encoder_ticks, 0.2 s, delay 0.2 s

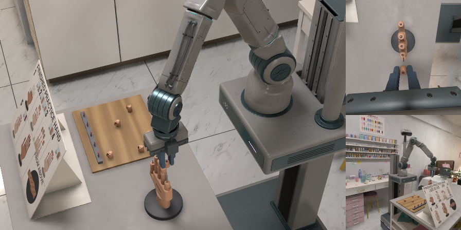R joints 3 23 30 117 -16 44 122, 462 167 244, 0 0 -100, -100 -9 0, 16. Torso joints 604. Base. Camera 796 1143 1470, -24 -66 -71, -93 35 -1
2078,2310,2392,3375,1860,2550,3442,16,604,0,0,2048

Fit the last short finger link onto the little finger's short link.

2064,2330,2377,3385,1844,2521,3456,9,604,0,0,2048
